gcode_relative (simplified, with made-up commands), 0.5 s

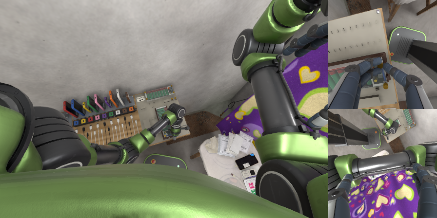R 271 -207 1622, 0 0 -100, 100 0 0, 126, tips 0 -75 146, 12 74 147, -12 74 147. L 325 -19 902, 0 0 -100, -99 -15 0, 1, tips 0 10 144, 12 -9 146, -12 -8 146. Base. Head 10 66. Camera 93 10 1814, 40 7 -91, 17 -99 0

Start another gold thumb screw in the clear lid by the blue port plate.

T1 G91 G1 X-0.1 Y-0.3 Z0.0
T2 G91 G1 X-0.1 Y0.1 Z5.1 A-1.3 B-1.2 C0.0 S14.0
T2 M100 (thumb) 0.0 4.2 1.0
T2 M100 (index) 0.0 -5.7 1.4
T2 M100 (middle) 0.0 -7.2 2.7
